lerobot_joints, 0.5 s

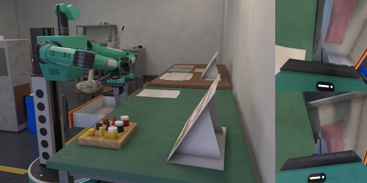R joints 88 30 -101 118 -98 80 0, 455 -67 849, 0 0 -100, -100 0 0, 2. L joints 72 40 -85 123 75 -92 -10, 452 130 848, 0 0 -100, -100 2 0, 2. Torso joints 585. Base. Camera 1061 -1606 1250, -28 93 -22, 96 28 -2
{"right_j1.pos": 87.7, "right_j2.pos": 29.6, "right_j3.pos": -101.5, "right_j4.pos": 118.2, "right_j5.pos": -98.2, "right_j6.pos": 79.9, "right_j7.pos": -0.2, "right_grip.pos": 2, "left_j1.pos": 72.3, "left_j2.pos": 40.1, "left_j3.pos": -84.6, "left_j4.pos": 122.6, "left_j5.pos": 75.0, "left_j6.pos": -92.2, "left_j7.pos": -9.6, "left_grip.pos": 2, "t1.pos": 585.3, "forward.pos": 0.0, "left.pos": 0.0, "turn_left.pos": 0.0}

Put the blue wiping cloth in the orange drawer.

{"right_j1.pos": 84.6, "right_j2.pos": 29.3, "right_j3.pos": -104.2, "right_j4.pos": 121.3, "right_j5.pos": -104.6, "right_j6.pos": 78.4, "right_j7.pos": 4.5, "right_grip.pos": 3, "left_j1.pos": 68.6, "left_j2.pos": 41.0, "left_j3.pos": -87.2, "left_j4.pos": 125.9, "left_j5.pos": 69.0, "left_j6.pos": -90.0, "left_j7.pos": -6.7, "left_grip.pos": 3, "t1.pos": 585.3, "forward.pos": -0.1, "left.pos": 0.0, "turn_left.pos": 0.0}
